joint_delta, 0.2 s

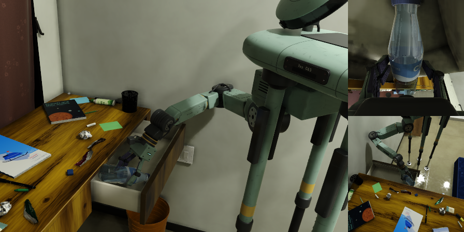R joints 19 80 -100 129 -116 51 19, 462 419 713, -6 63 -78, -99 -10 0, 80. Torso joints 572. Camera -460 786 1432, 77 -47 -43, -49 -87 7

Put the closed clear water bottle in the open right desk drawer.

R500500500500500500500460
